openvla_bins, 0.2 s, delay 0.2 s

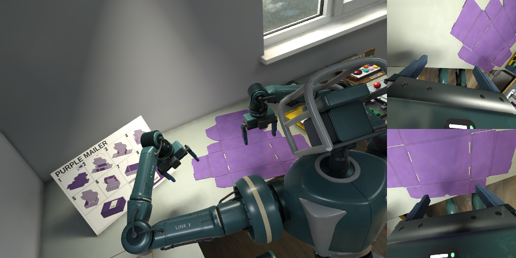R 270 33 1090, 19 77 61, 96 -29 6, 110. L -35 152 1028, 49 55 68, 75 -66 -1, 110. Base. Camera 1698, -19 -77 -61

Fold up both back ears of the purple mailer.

128 128 128 128 128 128 255 136 122 161 128 139 126 255 128 128 128
